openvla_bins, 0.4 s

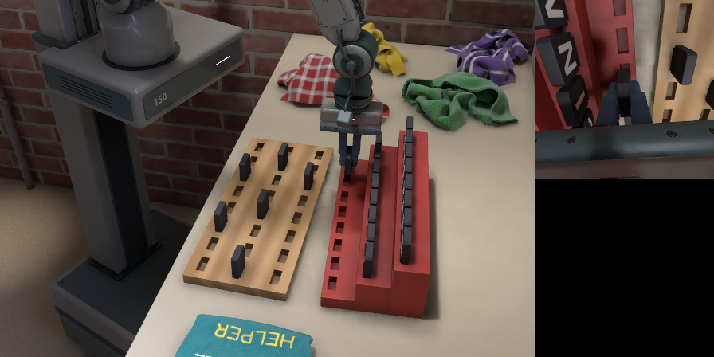R 157 -38 1249, 2 79 61, -98 -9 16, 11. Base. Camera 821, -3 -79 -61

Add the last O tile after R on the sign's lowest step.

128 131 130 128 128 128 0 128 128 128
